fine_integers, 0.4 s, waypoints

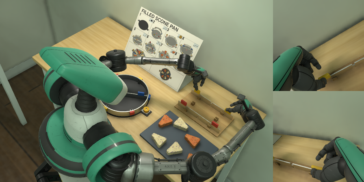R 702 -136 943, -18 64 -75, 97 26 -1, 11, tips 15 29 125, 15 66 126, 6 43 74, -10 40 66, -21 39 60. L 655 43 948, 3 -17 -99, -97 -25 1, 12, tips 15 -28 125, 15 -66 125, 7 -43 74, -10 -40 66, -22 -39 59. Base. Camera -124 -639 2002, 34 57 -75, 86 -50 1
70165,-13646,94295,-15284,-19771,-5730,1059,1484,2895,12494,1545,6588,12587,586,4321,7381,-1007,4049,6625,-2109,3879,5965,65491,4319,94754,23889,-18505,1978,1204,1526,-2776,12458,1529,-6626,12548,668,-4334,7388,-998,-3986,6580,-2162,-3876,5950,0,0,0

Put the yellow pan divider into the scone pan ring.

70078,-13470,91758,-15259,-19773,-5728,0,1496,3914,12489,1605,5568,12590,575,4324,7356,-1012,4058,6643,-2078,3874,5956,65273,4390,91853,24067,-18354,2073,30,1486,-3629,12456,1586,-5829,12549,663,-4332,7395,-1000,-3988,6531,-2141,-3875,5951,24,14,-12
